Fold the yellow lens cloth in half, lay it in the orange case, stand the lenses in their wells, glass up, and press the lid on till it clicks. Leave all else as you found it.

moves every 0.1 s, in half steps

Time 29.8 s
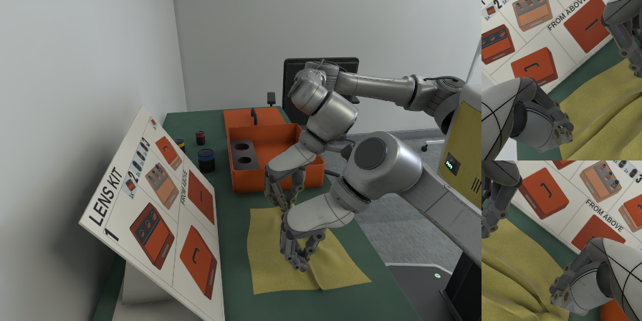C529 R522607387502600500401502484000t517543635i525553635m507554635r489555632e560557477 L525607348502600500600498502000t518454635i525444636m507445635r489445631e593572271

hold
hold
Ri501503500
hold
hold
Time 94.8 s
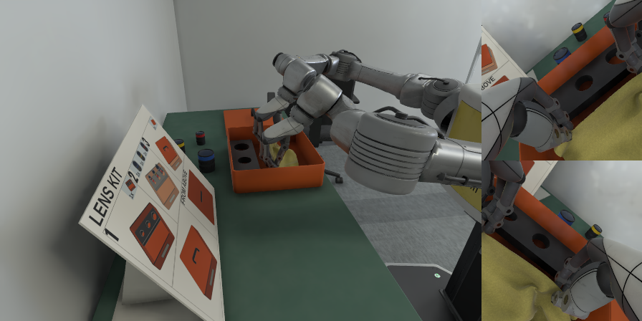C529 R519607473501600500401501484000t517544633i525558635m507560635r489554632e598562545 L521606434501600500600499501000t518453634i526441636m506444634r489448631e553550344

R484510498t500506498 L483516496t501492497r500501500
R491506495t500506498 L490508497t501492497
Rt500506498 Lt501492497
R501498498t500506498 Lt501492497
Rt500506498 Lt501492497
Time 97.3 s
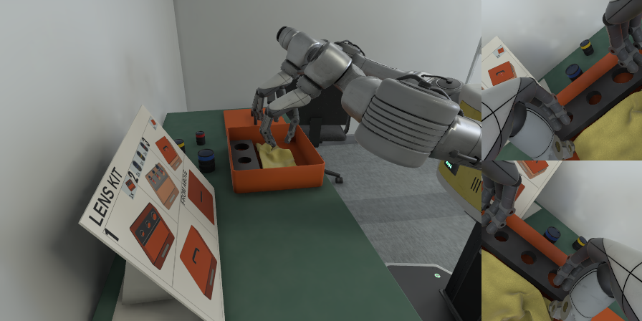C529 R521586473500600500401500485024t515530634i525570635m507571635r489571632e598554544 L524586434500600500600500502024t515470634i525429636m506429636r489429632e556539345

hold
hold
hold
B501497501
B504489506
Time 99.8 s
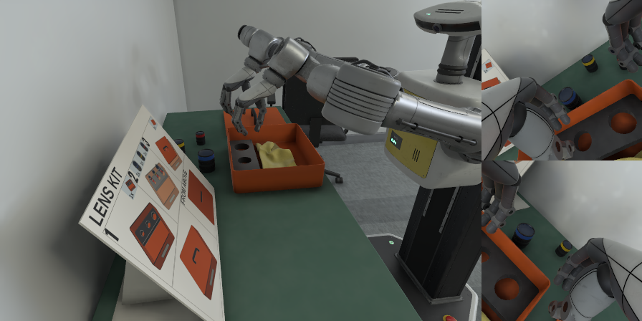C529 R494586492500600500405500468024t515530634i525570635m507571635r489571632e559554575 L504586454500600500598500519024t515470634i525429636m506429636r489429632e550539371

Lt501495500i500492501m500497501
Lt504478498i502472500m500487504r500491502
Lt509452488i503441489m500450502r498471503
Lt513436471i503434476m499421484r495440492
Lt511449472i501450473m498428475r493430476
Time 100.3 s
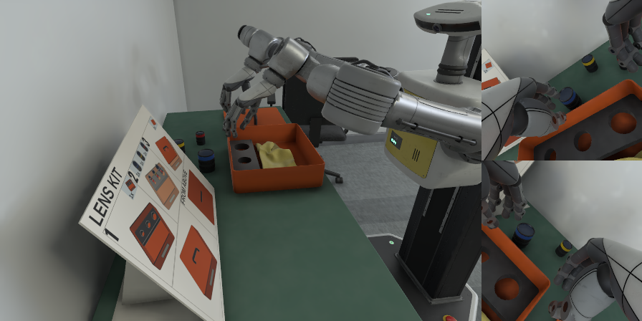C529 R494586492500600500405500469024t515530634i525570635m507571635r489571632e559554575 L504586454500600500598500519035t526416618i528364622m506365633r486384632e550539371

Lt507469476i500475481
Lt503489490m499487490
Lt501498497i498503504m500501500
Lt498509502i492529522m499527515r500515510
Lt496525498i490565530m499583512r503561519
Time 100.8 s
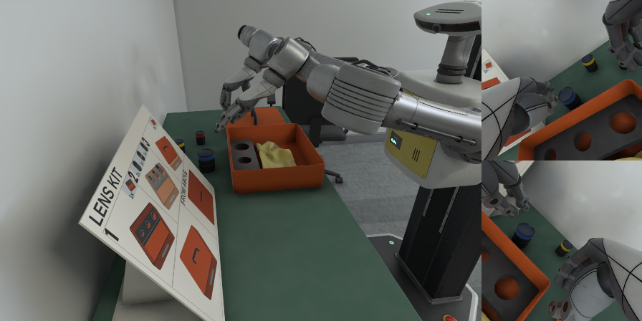C529 R494586492500600500405500468024t515530634i525570635m507571635r489571632e559554575 L504586454500600500598500519030t530398603i525356617m505348621r482351613e550539371

Lt494545488i493583520m501604473r506599491
Lt494545486i498569505m503579453r507586454
Lt497529483i501538498m502531457r506547448
Li501515497m501505483r502511470
Lt500503497i500503499m500502493
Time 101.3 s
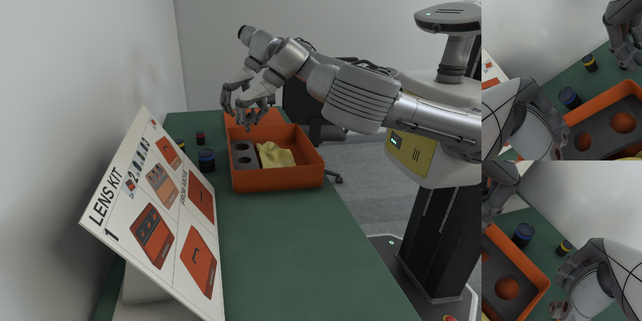C529 R494586492500600500405500469024t515530634i525570635m507571635r489571632e559554575 L504586454500600500598500519000t523451588i519445636m506453585r489457577e550539371

Lt500501499i500504499m500500495r500500494
Rt500498500i500504501m500498499 Lt500501498r500499495
Rt498488502i499516503m499488491r500492495 Lt500501498i500502499
Rt496474502i497530502m499477471r499478480
Rt495466499i494532499m500479455r500471457
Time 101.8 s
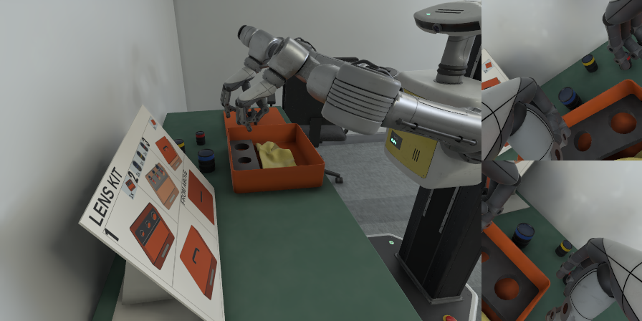C529 R494586492500600500405500469043t512513637i523593638m505552615r488555619e559554575 L504586454500600500598500519000t523452587i519449634m506453581r489456572e550539371

Rt495471497i494526496m501492460r501482454 Li500501500
Ri495514497m501499476r501495463 Li500500501
Rm501500491r500500485 Li500501500
Rm500499496r500499493 Li500499500
Rt500501500i499500500r500500496 Li500499500
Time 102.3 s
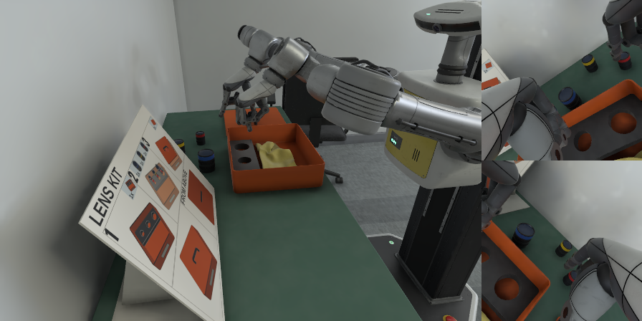C529 R494586492500600500405500469073t509490633i517611635m507547581r489542574e559554575 L504586454500600500598500519000t523452587i519450634m506453581r489456572e550539371

R498498499500502500500t500501500 L509500505
R493500499500506500500t500502500i499499500 L522502515503502500500
R486500502500510500500t500504501i500496501m500500499 L536504526507506501500i500498501
R480502502500514500500t500502501i500498501 L547506537510508500500
R475502503502516501500t500502501i500497501 L553508542511508499500
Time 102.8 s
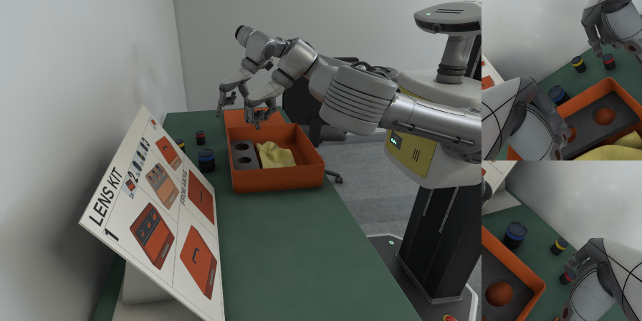C529 R490587493500600500403500476068t509494634i516609635m506547580r489543571e558554573 L512588461500600505599499515000t522452587i519449634m506453581r489456572e550540372

R472502503502518501500t500505501i500494502r500500499 L556510545510508497500
R470502502500520500500t500501500i500499500r501500500 L553514545510508497500
R472504503500520500500t500502499i500500499 L548516546511506496500
R472504503502518501500t500501499i500499499r500500501 L539526547512504497500
R473502502500518503500t500503499i500497499 L529536546512502497500e488526528
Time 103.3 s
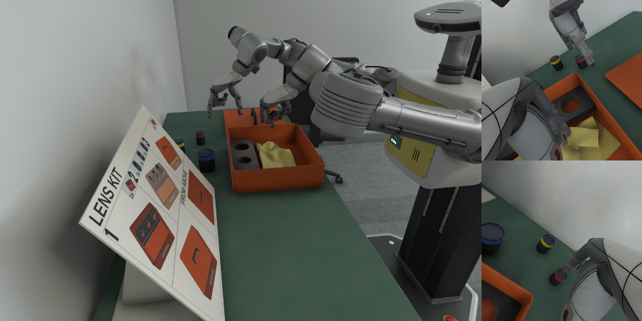C529 R482588494500600500400500494062t510498634i516604636m506547580r490543571e554553569 L524593474503599514599496509000t523452587i519449634m506453581r489456572e547544378

R473502502500518503500t501504500i500495500 L522546546510502497500
R472504503500518500500t501504500i500495500 L518548542510500497500
R470504502500518500500t501505500i500494500 L512550533510500497500
R470504502502520501500t501505500i500495500 L507550523
R472502503502520501500t501505500i500495500 L506548512503500500500
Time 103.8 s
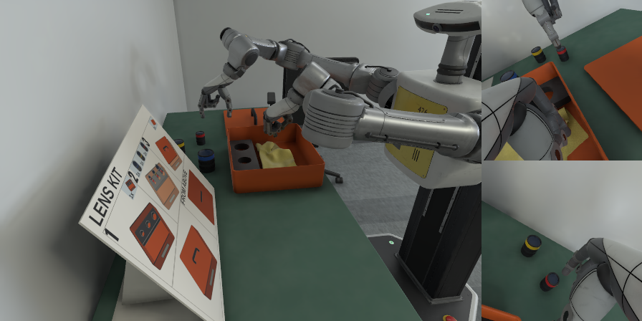C529 R474590495501600500401500511051t511504634i516596635m506547580r489543572e550553563 L527607483505598520599493509000t523452587i519449634m506453581r489456572e544553385

R472500503500518503500t501505500i500496500 L505542507
R473502502500518503500t501505500i500495500 L503534502
R472504503500518500500t501505500i500496500 L502524501
R472504503500518500500t501504500i500495500 L501516498
R472502503502518501500t501504500i500496500 L501510498
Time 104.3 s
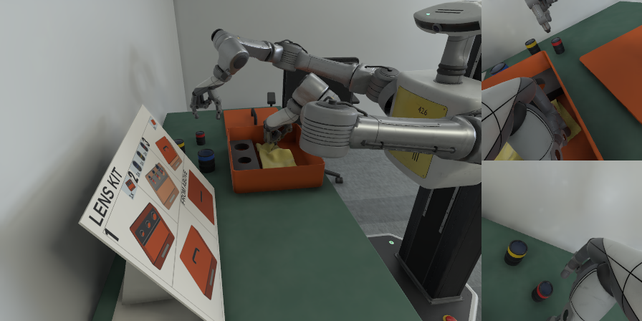C529 R466591497501600500403501526041t512511634i516590635m506547580r489543572e546553557 L527614484505598521599493509000t523452587i519449634m506453581r489456572e543559387

R473502502502518501500t501504500i500495500
R473504502502518501500i500496500 L502500497
R476510501500516503500t500503500i500497500 Li499499500
R480518502500514503500i500498500
R489524501500510500500t500502500
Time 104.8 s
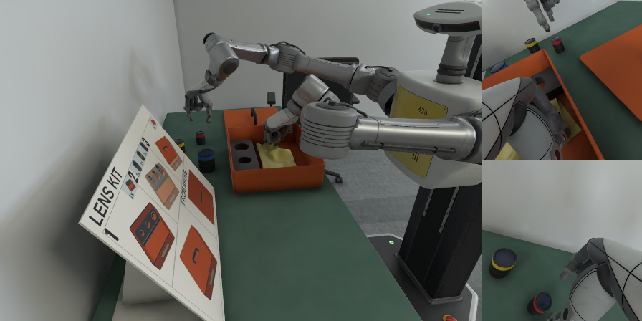C529 R459594498500600500408500540034t513515634i516584635m506547580r489543572e542554551 L527615484505598521599493509000t522452587i519450634m506453581r489456572e543560387

R496524499t500502500
R500516500i500496500r500500499 Li499497501
Rt500499500i500499500r500501500
Rt500499500r500501500
Rt500501500i500502500r500500501 Li499497501
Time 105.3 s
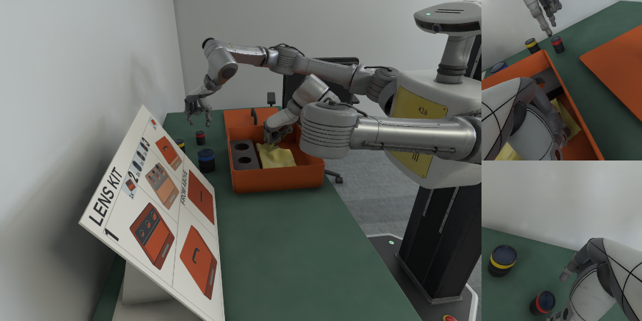C529 R458598498500600500409500542032t513516634i516582635m506547580r489544571e542555551 L527615484505598521599493509000t522452587i519449634m506453581r489456572e543560387

Li499497501
Rr500499500
L501502498i499497501
L506502499502500497500
L510502500502500494500i499496501
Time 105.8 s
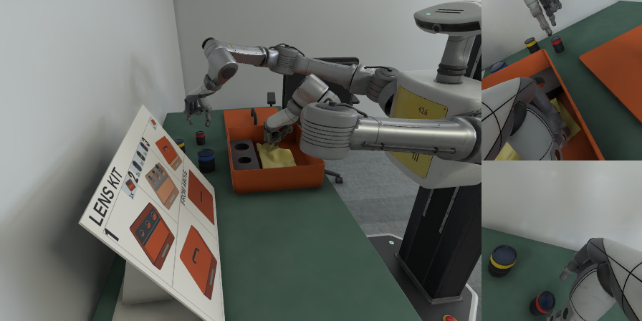C529 R458598498500600500409500542031t513518634i516583635m506547580r489543571e542555551 L528614484506597522599492509000t523452587i518448635m506453581r489456572e543560386

L517504498500500490500
L522504497501500486500
L524504496502500484500i499496501e501502493
L524502496502500484500
L527502496501500486500
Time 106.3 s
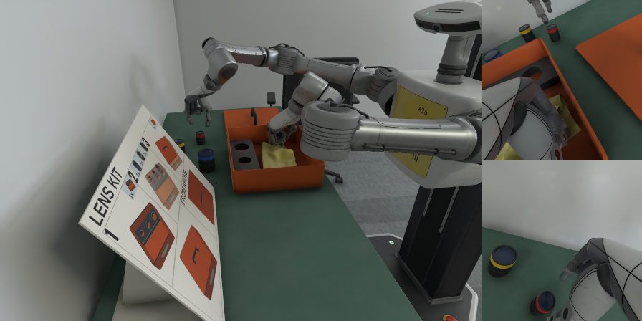C529 R458598498500600500409500542031t513518634i516583635m506547580r489543571e542555551 L533615484518596523598480509000t522452587i519450634m506453581r489456572e543560385

L525502497501500486500i499494502
L520500498500500487500
L512498497
L507490495i499495501
L503478490
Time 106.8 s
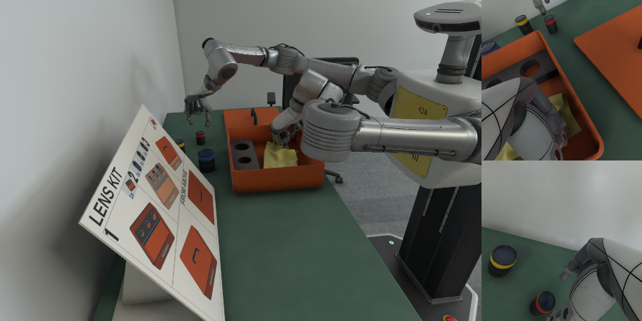C529 R458598498500600500409500542031t513518634i516583635m506547580r489543571e542555551 L536613483524594523596473509000t523452587i518446635m506453581r489456572e543559384

L499470489i500499500
L499470489i500501500
L501480493500500503500i500499500
L502490497i500499500
Li500501500
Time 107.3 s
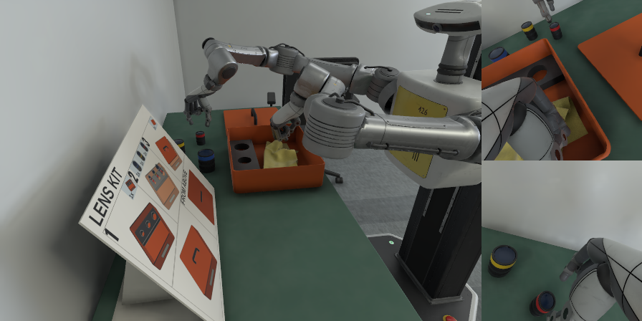C529 R458598498500600500409500542031t513518634i516584635m506547580r489543571e542555551 L536608481523594523596474509000t523452587i519448634m506453581r489456572e544556382

Li500501500
hold
L505500491501500496500
L508502481500500490500
R502498497 L509504469501500483500
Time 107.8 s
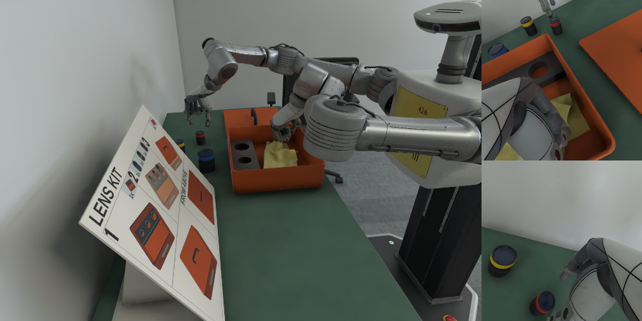C529 R458598498500600500409500542031t513518634i516584635m506547580r489543571e542555551 L537609479528593523595470509000t523452587i519449634m506453581r489456572e544557380

L509504463501502480500
L509510469501502483500
L507516478502500488500
L507520488
L505518494500500497500
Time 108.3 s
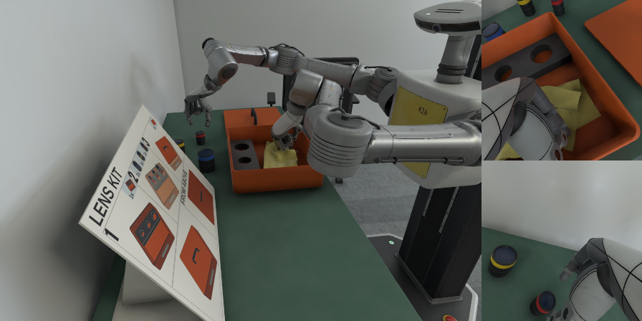C529 R458598498500600500409500542031t513518634i516584635m506547580r489543571e542555551 L539613473538589524591459508000t523452587i519449634m506453581r489456572e545561373

L502514497
L501508498
L501504498
Li500499500
hold
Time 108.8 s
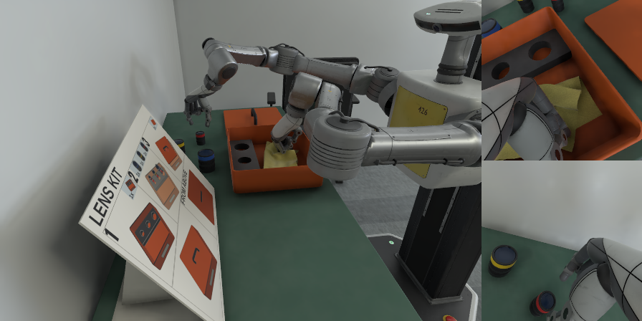C529 R458598498500600500409500542031t513518634i516584635m506547580r489543571e542555551 L539615473539589524591459508000t523452587i519450634m506453581r489456572e545562373

hold
L500498503
L498498509500500503500
L499498514
L498498519501500506500i500498501
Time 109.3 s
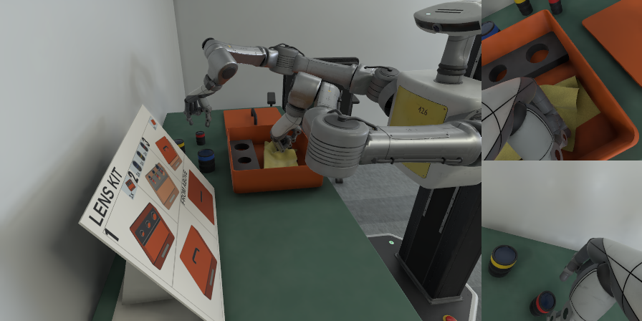C529 R458598498500600500409500542031t513518634i516584635m506547580r489543571e542555551 L538615475537590524591460508000t522453587i519451634m506453581r489456572e544562375

L496498517
L495498516499500504500
L496498517499500504500i499497501
L498498519501500506500
L496500515i499497501
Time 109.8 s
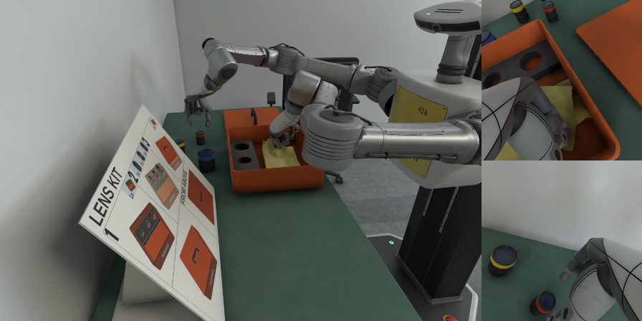C529 R458598498500600500409500542031t513518634i516584635m506547580r489543571e542555551 L536614480534591524593464508000t522452587i519449634m506453581r489456572e543562380

L497500510
L501500506i499497501
hold
Li499496501
L501500498
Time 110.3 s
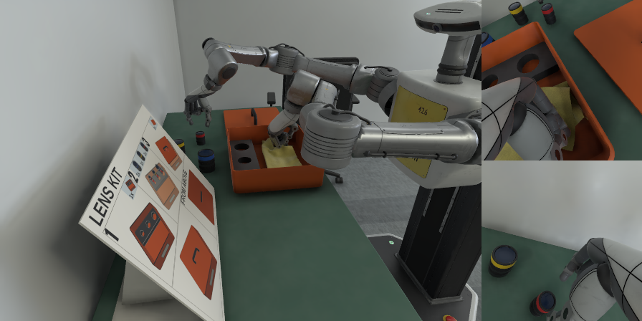C529 R458598498500600500409500542031t513518634i516584635m506547580r489543571e542555551 L536614482533591524593464508000t523452587i519449634m506453581r489456572e543562382

hold
hold
L505492497i499495502
L508486496502498497500
L515488494506496489500i499497501
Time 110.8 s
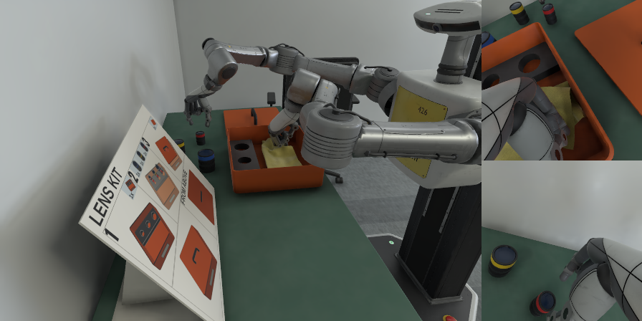C529 R458598498500600500409500542031t513518634i516584635m506547580r489543571e542555551 L537613482535590525592462508000t523452587i518446635m506453581r489456572e543561381

L522496492508496486500i500501500
L519504492509498489500i500503499
L512508494505498494500
L507510498
L503508500
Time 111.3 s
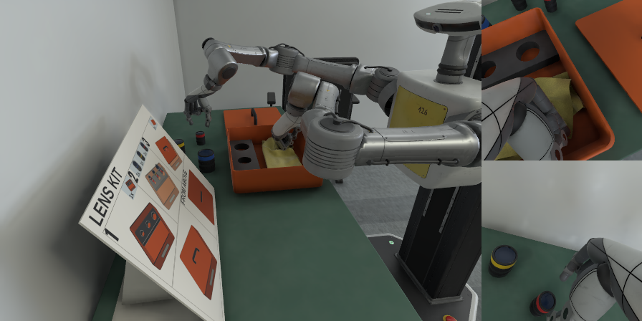C529 R458598498500600500409500542031t513518634i516584635m506547580r489543571e542555551 L540615481540586530589455508000t523452587i519449634m506453581r489456572e543565378

L500504503
L501502506
L498502512502500501500i500499500
L498500516
L498500519502500501500i499496501
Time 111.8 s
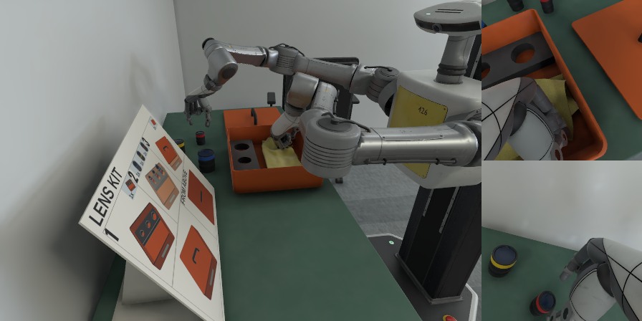C529 R458598498500600500409500542031t513518634i516583635m506547580r489543571e542555551 L539615484540586530589456508000t523452587i519451633m506453581r489456572e543566380

L498498519i500498501e498496519
L499498514500498503500i499497501
L500500510i500498501
L501500506502500501500i499497501
hold
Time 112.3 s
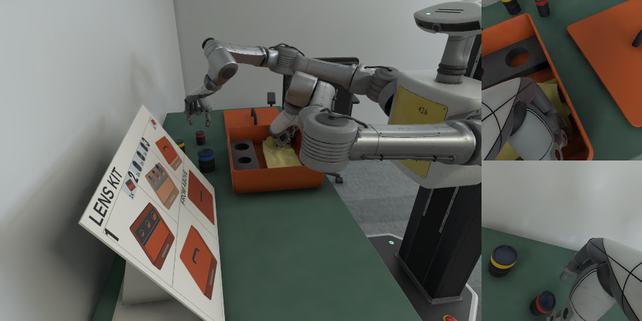C529 R458598498500600500409500542031t513518634i516583635m506547580r489543571e542555551 L538615487539587531590457508000t523452587i519451633m506453581r489456572e543565384

hold
hold
L501492498
L501482496499500502500i500497501
L501470493498500503500i500500501
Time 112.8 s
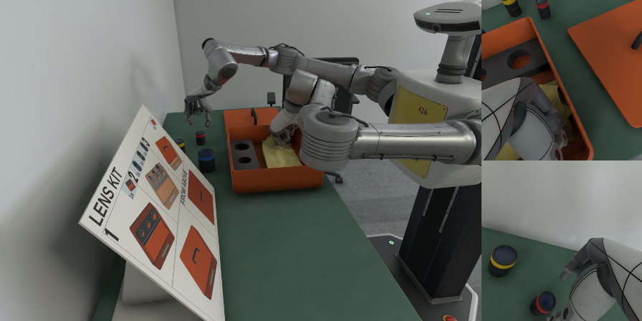C529 R458598498500600500409500542031t513518634i516584635m506547580r489543571e542555551 L538613487539587531590457508000t523452587i519448634m506453581r489456572e543564383

L500460490496502505500i500502500
L497450485493504509500i500501500
L492442478489504514500
L488436470485504519500i500499500
L486434466484504520500
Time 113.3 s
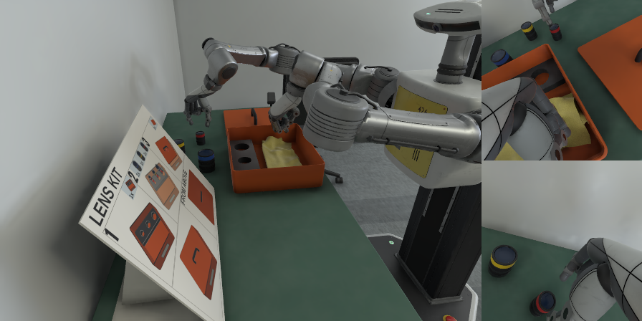C529 R458598498500600500409500542031t513518634i516584635m506547580r489543571e542555551 L535599481528593521595469509000t523452587i519450634m506453581r489456572e544552383

L487438456483504522500
L488444442481504523500
L488452429480504525500
L487458426480504525500i500498501
L490468436482502519500
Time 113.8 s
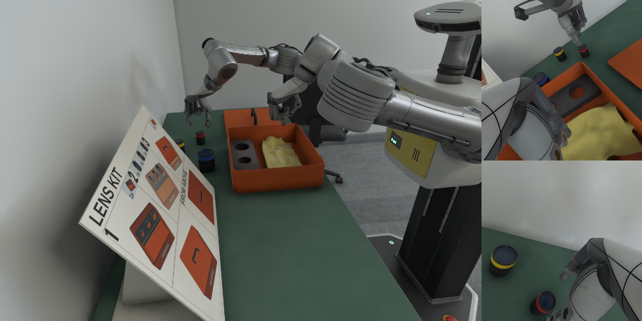C529 R458598498500600500409500542031t513518634i516584635m506547580r489543571e542555551 L530586464508600505599492509000t522453587i519450634m506453581r489456572e549539375

L493478454487500513500
L497488475492500507500
hold
hold
hold
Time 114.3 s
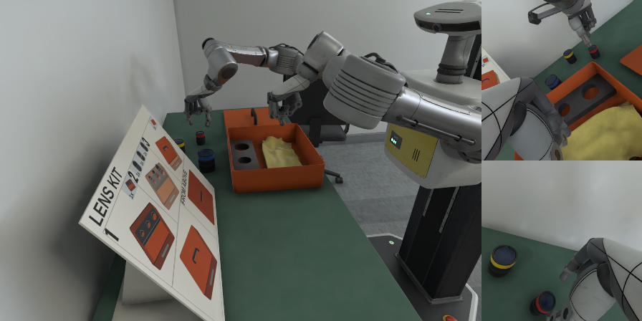C529 R458598498500600500409500542031t513518634i516584635m506547580r489543571e542555551 L529585459503600500600497509000t523452587i519449634m506453581r489456572e551536372

L508508519506500492500
L513518541512498484500e488518521
L515526561519498477500
L519532572522496472500
L521540570522496472500
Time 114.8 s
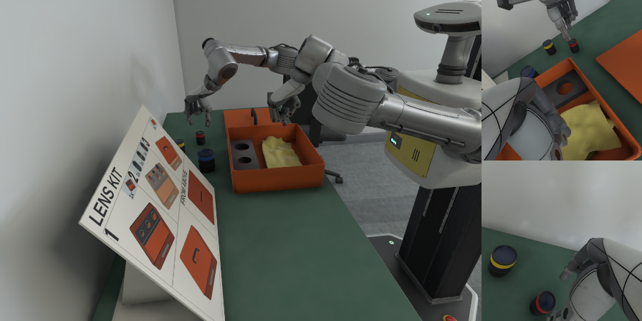C529 R458598498500600500409500542031t513518634i516584635m506547580r489543571e542556551 L533591474522597514597477510000t523452587i519449634m506453581r489456572e548541378

L521546560521496473500
L521556545520496478500
L520564529518496481500
L521566522515496484500
L518562517512496484500
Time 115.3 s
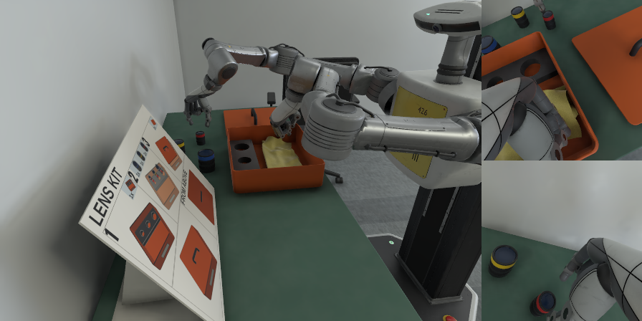C529 R458598498500600500409500542031t513518634i516584635m506547580r489543571e542556551 L539607485539588529590458508000t523452587i519449634m506453581r489456572e544557382

L514552511507496491500
L506538505
L504524501503500500500
L503516500
L500508497
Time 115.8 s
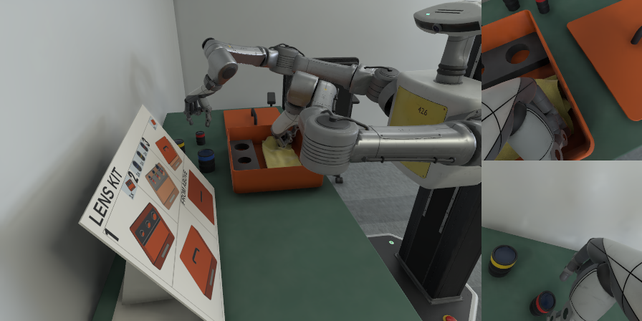C529 R458598498500600500409500542031t513518634i516584635m506547580r489543571e542556551 L540615486541585532589454508000t523452587i519450634m506453581r489456572e543565382

L497502498i499499500
L493500499500500503500
L487500500499500504500i499497501
L487498500499500504500i499497501
L487498500499500504500
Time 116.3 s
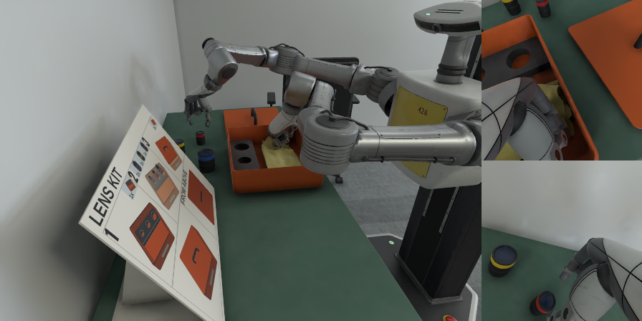C529 R458598498500600500409500542031t513518634i516584635m506547580r489543571e542556551 L537615486539587531590457508000t522452587i519450634m506453581r489456572e543565382

L493494499499500504500i499496501
L497486498i499495501
L501474496499500504500i499496501
L503462492497500508500i500501500
L501450486493502509500i500502500
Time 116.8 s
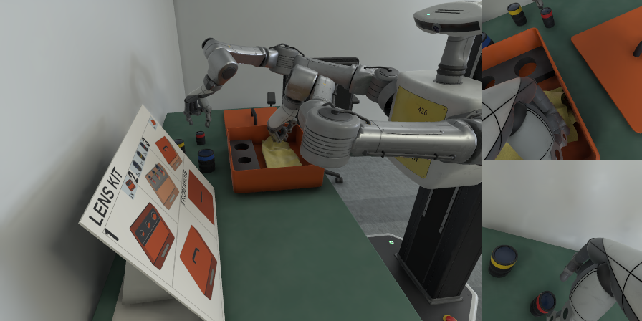C529 R458598498500600500409500542031t513518634i516584635m506547580r489543571e542556551 L536609485535589529592461508000t523452587i518447635m506453581r489456572e543562383

L497440478489504514500e509440495
L493434467485504519500e513432493
L491430460481506521500
L491434450481506521500
L493440438481504521500
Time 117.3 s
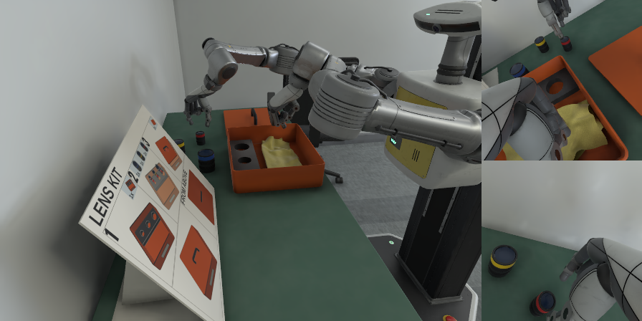C529 R458598498500600500409500542031t513518634i516584635m506547580r489543571e542556551 L533593474520597515597479509000t523452587i519449634m506453581r489456572e547545380

L491450421481502521500
L493458413481502521500
L494468421483502518500
L497474436486502514500
L499484463
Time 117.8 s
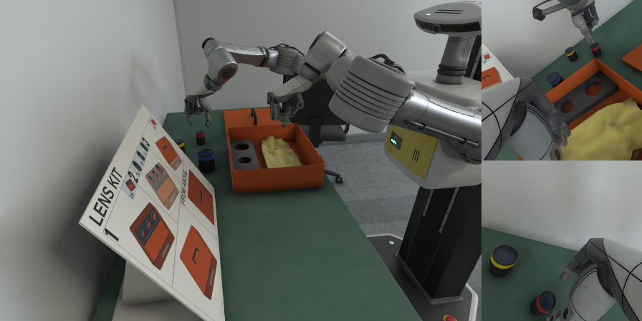C529 R458598498500600500409500542031t513518634i516584635m506547580r489543571e542556551 L530584455504600501600496509000t523452587i519449634m506453581r489456572e553536368

hold
hold
hold
hold
R502506497t500501500i500498500 L502498481500506500500
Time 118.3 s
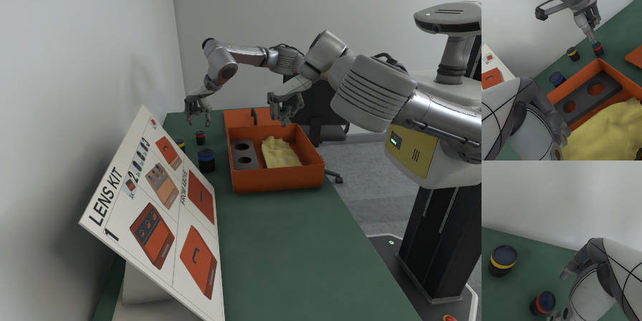C529 R458598498500600500409500542031t513518634i516583635m506547580r489543571e542556551 L530584454504600500600496508000t523452587i519449634m506453581r489456572e553535367

R502514497t500502500i500497500 L500498464500514503500
R501524496t500507499i500492499m500500498r500501498 L498498442502522501500
R501528496t500502500i500499500m500500501r500501500 L497498426500528500500
R501530496t500503500i500496500m500500501 L498496416500534500500
R501526498t500498501i500503501r500500501 L497496411502536501500e559528391
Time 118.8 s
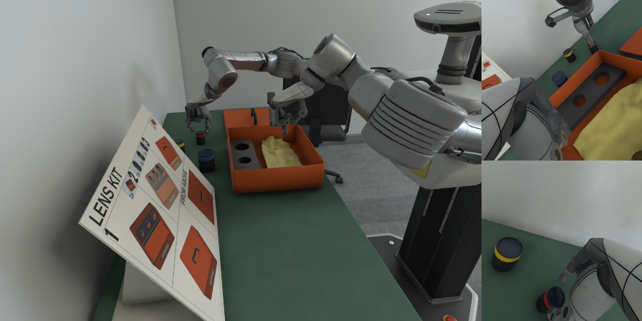C529 R458605497500600500409500542025t514522634i517579635m507547580r489544571e541559551 L528583437503600500599497484000t523452587i519449634m506453581r489456572e560541347

R503522500i500501500 L497496411502536501500
R503516500t500501500i500498500 L497496411500536500500
Rt501505500i500494500 L497496411500536500500
L495496409502536501500
Rt501505500i500495500 L495496409502536501500
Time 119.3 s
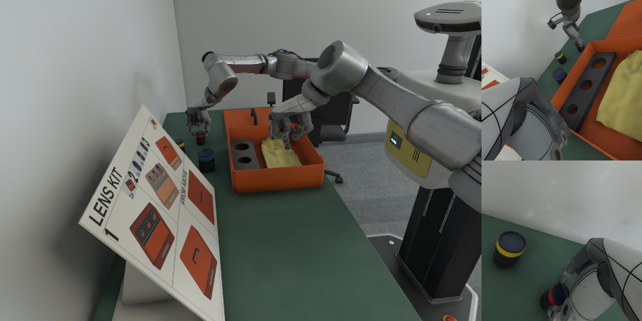C529 R458608497500600500409500542020t514525634i517575636m507547580r489544571e541560551 L527583413501600500588499452000t523452587i519449634m506453581r489456572e579547321

Rt501504500i500494500 L496496412500536500500
Rt501504500i500494500 L497496413500538500500
Rt500499500i499498500 L496496412500538500500
Rt500505499i500494498m500500499r500500499 L496496412500536500500
Rt501511497i501489496m500500496r500500497 L496496412500536500500
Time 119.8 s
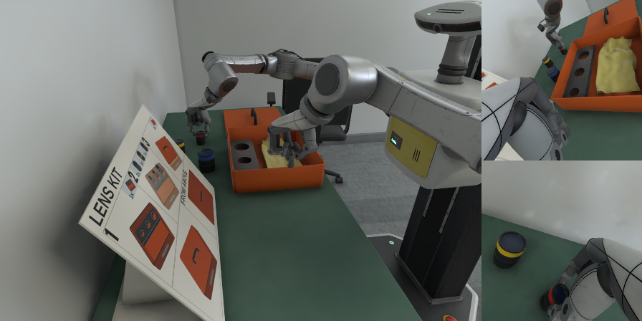C529 R458608497500600500409500542017t515526634i516571636m507547580r489544571e541560551 L525582390501600500567499426000t523452587i519449634m506453581r489456572e598551309

Rt501516496i502486495 L496496412499536502500
Rt501515496i502487496m500500497r500500497 L496496412499536502500e527504488
Rt501515497m500500497r500500497 L496496415500536500500
Rt501515497m500500497r500500497 L497496423500534500500
Rt501514497m500500497r500500497 L497496439499526502500
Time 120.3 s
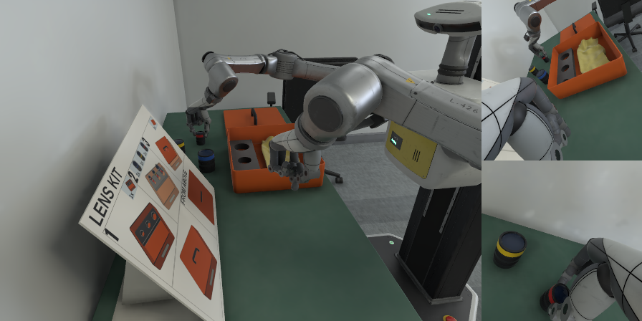C529 R458608497500600500409500542015t515527634i517571635m507547574r489544566e541561551 L523582369499600501543501410000t523452587i519449634m506453581r489456572e606552305

Rt501515497m500500497r500501497 L500496459497518500500
Rt501514497m500500497r500501497 L501498480498510499500
Rt501515497m500500497r500501497 L501498496498504499500
Rt501515496m500500497r500501497
Rt501515496m500501497
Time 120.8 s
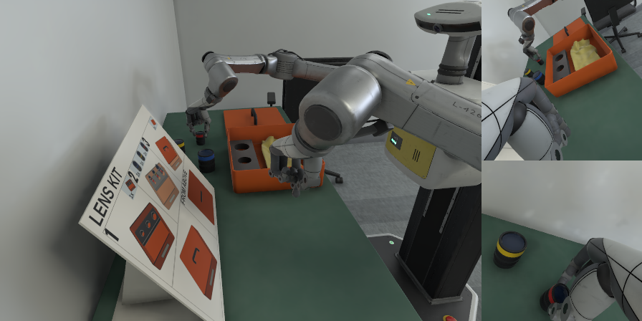C529 R458608497500600500409500542015t515528634i517571635m507547569r489546561e541560551 L523581364499600500534501406000t523452587i519449634m506453581r489456572e606553305

Rt501514496r500501499
Rt501514496
Rt501514497i502486497
R502498504t500514497 L502498504
Rt500514497
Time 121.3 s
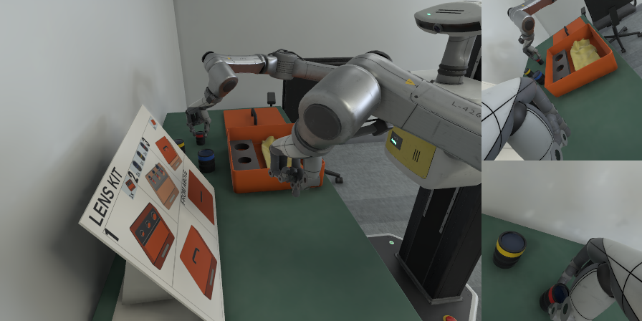C529 R458608497500600500409500542016t515528634i517571636m507548568r489546560e541560551 L523581364500600500535500406000t523452587i519449634m506453581r489456572e606553305

Rt500514497i502486496
Rt500514497
Rt500514497
R503492502t500515496
R506478502502502501500t500515496
